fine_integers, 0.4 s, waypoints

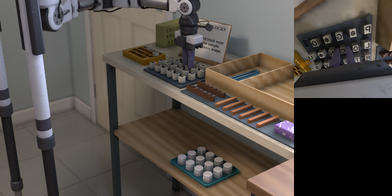R 715 -198 40, 0 -1 -100, -8 -100 1, 19. Base. Camera -502 -1459 690, 57 71 -41, 77 -63 -2
71490,-19817,4027,31298,-1243,5,1925,0,0,0

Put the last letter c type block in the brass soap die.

71494,-19820,5194,31299,-1238,11,0,-10,-9,0
